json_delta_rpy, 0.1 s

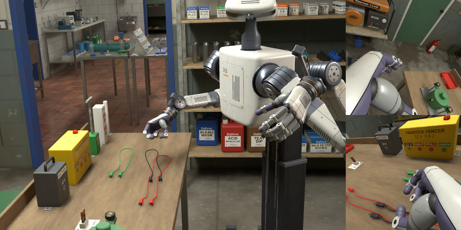R 346 -278 131, 25 74 -62, 95 -31 2, 13, tips 18 27 106, 17 67 108, 6 43 74, -10 40 66, -21 39 60. L 326 492 426, 73 -44 -52, -46 -88 11, 96, tips 15 12 123, 21 -106 124, 4 -106 125, -13 -107 122, -28 -104 102. Base. Camera 949 1422 782, -36 -89 -29, -92 38 -4

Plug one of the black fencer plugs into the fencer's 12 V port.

{"right": {"position": {"x": -0.3, "y": -0.1, "z": 0.3}, "rotation": {"roll": 0.1, "pitch": 0.1, "yaw": 0.1}}}
